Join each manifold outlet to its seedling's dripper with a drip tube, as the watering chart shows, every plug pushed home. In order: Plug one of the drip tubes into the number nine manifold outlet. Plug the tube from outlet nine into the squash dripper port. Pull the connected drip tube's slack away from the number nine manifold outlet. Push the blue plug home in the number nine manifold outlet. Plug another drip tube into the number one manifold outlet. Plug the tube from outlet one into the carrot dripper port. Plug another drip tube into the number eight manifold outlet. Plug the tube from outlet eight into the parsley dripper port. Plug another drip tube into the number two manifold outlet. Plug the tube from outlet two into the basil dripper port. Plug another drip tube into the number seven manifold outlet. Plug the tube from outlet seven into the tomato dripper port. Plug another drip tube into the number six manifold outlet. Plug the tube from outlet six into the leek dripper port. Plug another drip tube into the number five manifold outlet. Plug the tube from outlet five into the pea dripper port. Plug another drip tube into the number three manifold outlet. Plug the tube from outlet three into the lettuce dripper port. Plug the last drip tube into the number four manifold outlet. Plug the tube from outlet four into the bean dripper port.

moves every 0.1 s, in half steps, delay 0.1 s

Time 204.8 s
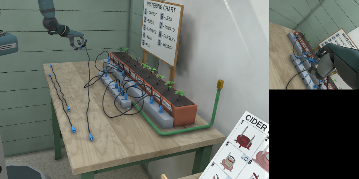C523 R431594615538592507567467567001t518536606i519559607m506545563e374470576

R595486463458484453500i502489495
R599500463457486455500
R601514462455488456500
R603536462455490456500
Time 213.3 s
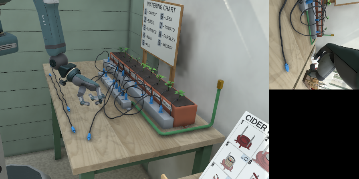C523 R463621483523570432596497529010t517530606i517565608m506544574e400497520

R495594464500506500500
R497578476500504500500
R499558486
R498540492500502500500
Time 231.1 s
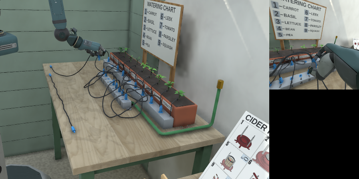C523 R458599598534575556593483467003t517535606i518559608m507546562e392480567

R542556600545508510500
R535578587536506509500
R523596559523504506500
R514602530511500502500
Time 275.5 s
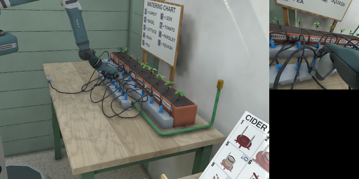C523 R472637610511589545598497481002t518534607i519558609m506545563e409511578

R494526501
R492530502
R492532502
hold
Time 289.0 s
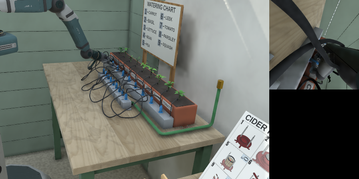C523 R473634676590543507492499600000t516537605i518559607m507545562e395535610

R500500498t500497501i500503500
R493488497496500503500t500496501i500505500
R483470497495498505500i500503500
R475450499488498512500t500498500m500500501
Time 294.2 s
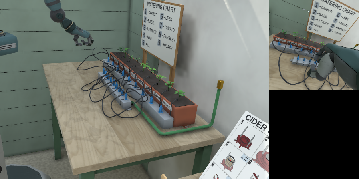C523 R431592612502592538600496505010t517529606i518565608m506543574e370466570

R510588427513534506500
R504608448509522502500
R481614465502510502500
R466600474500504500500
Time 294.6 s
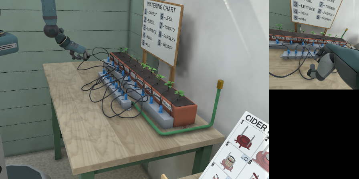C523 R430610598507589545599499485010t517529606i518565608m506543574e385476571

R465582478
R470562481
R477546486
R486526492
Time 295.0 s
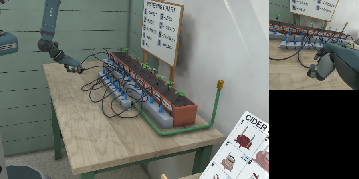C523 R423626594508589545599499484010t517529606i518565608m506543574e400493576

hold
hold
hold
R507492503t499489501i499512500
R511484506t498483509i498522512
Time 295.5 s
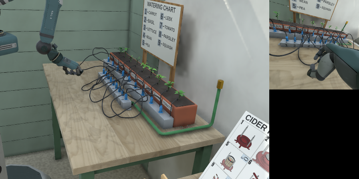C523 R422628594508589544599499484010t517529606i518565608m506543574e402497577

R509488502t499477516i497531518
Rt498469515i499527514
R500502500t500474509
Rt500484502i501509499
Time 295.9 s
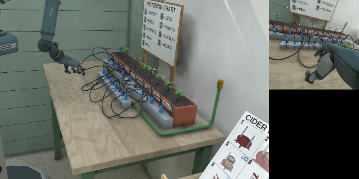C523 R423625594508589544599499484050t516505622i514597625m506543574e400493576

Rt500494499
hold
hold
R500498500
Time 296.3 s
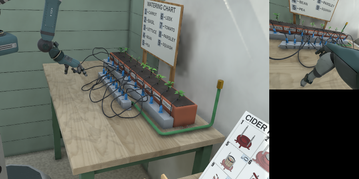C523 R423625594508589544599499484071t515488623i515606624m506543574e400493576

R500486500e496480499
R500470500e498464498
R500456500e495450497
R500452500e491444496
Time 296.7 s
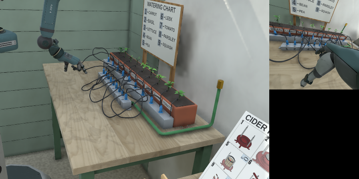C523 R423620594508589544599499484072t515488623i515606624m506543574e400490576

R500456500e493450497
R500460500e496454499
R500462500e496454499
R500464500e498458498
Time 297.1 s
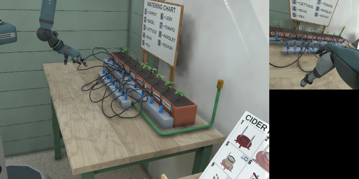C523 R423610594508589544599499484072t515488623i515606624m506543574e399479576

R500464500e498458500
R500464500e500458500
R500470500e504466501
R500484500e507480503
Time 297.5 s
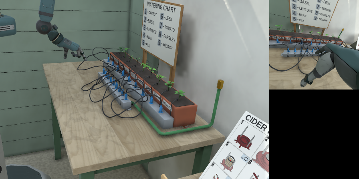C523 R423602594508589544599499484072t515488623i515606624m506543574e399471576

hold
hold
hold
hold
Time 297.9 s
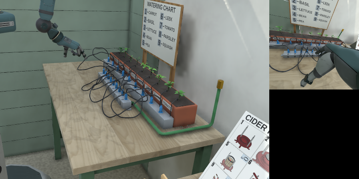C523 R423601594508589544599499484072t515488623i515606624m506543574e400469576

hold
hold
R500502500
hold
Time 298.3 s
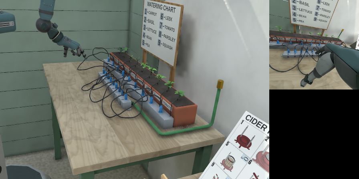C523 R423600594508589544599499484072t515488623i515606624m506543574e400469576

hold
hold
hold
hold
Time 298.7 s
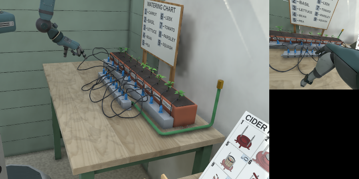C523 R423600594508589544599499484072t515488623i515606624m506543574e400469576

done
